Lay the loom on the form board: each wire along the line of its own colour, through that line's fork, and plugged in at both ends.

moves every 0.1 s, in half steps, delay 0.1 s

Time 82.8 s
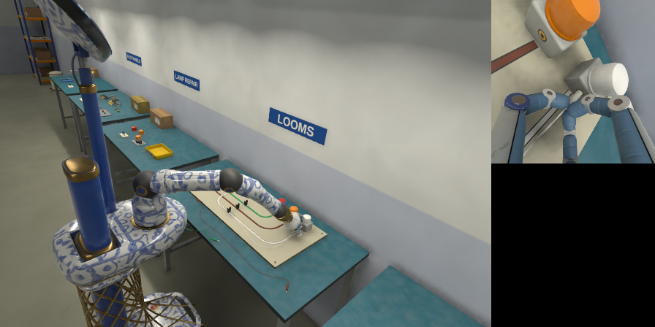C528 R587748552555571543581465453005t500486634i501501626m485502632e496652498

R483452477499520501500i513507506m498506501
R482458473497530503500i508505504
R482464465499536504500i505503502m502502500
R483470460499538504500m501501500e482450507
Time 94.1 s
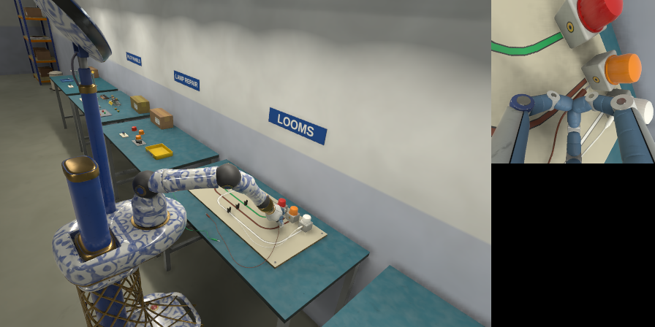C528 R565748564550576542585467458001t500491633i506504631m492506633e494646494

R506500503
R511502506499502501500
R513502507497504503500
R513502507497504503500
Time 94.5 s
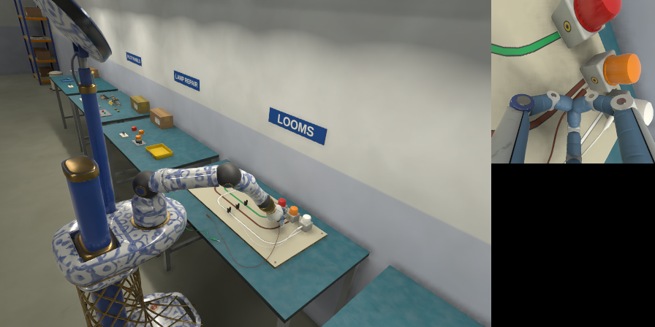C528 R567749565550576541585468457001t500491633i506504631m492506633e495645498

R513500507
R510500507
R507502504
R507504501
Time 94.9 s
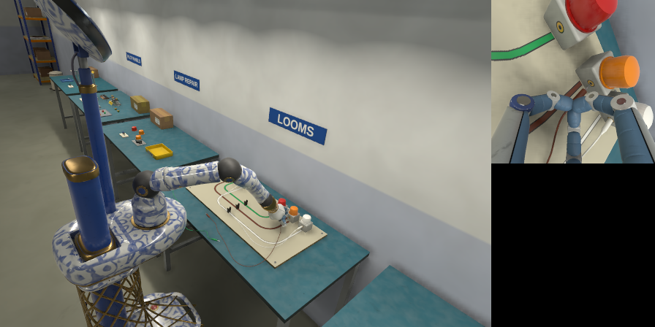C528 R569749567550577540584468457001t500491633i506504631m492506633e495644503

R507504499
R506504500
R504506501
R507506501
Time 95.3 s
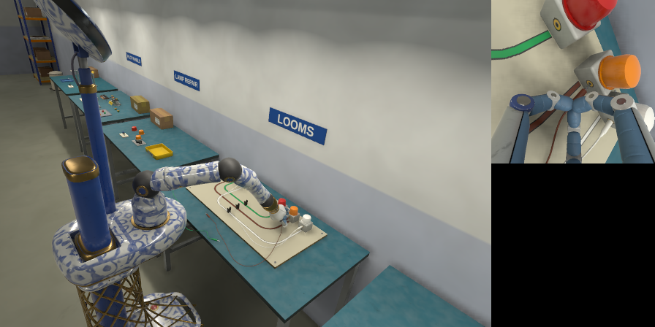C528 R571750567550577540584468457001t500491633i506504631m492506633e495645504

R506502503
R506498506
R506496509
R507496513i494496496m509493492
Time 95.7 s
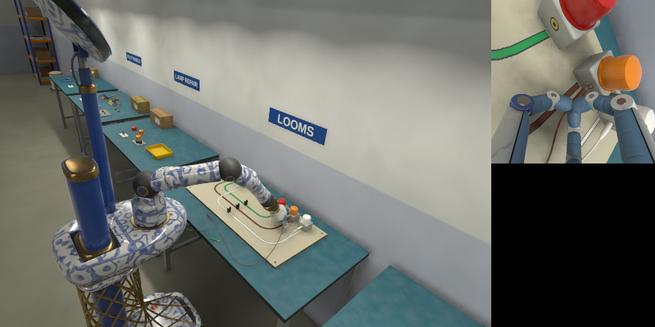C528 R572750567550577540584468457001t500491633i505504630m492506633e495645507

R510498513t500508494i493496495m510493491
R511500511t500509494i492495495m511492491
R511500511i492495494m512492490
R515498513
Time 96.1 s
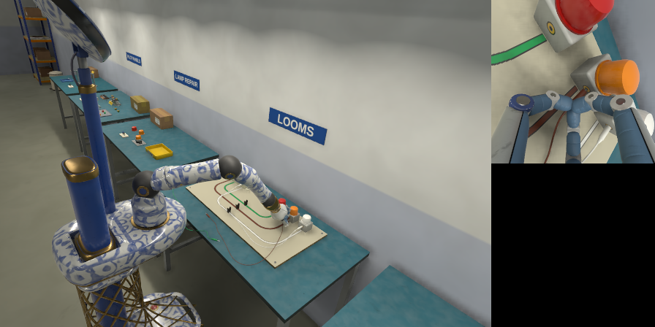C528 R573750569550577540584468457000t500491633i505503630m492505633e495645510

R517500514
R518498516
R514502511500502500500
hold
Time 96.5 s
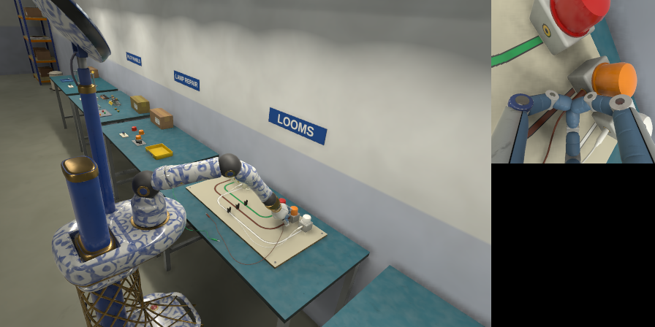C528 R574750570550577540584468457001t500490633i505502630m491504633e495644514

hold
R504502504
R497500500t500507495i497499497m509496493
R494502497t500500498i504503500m501500497
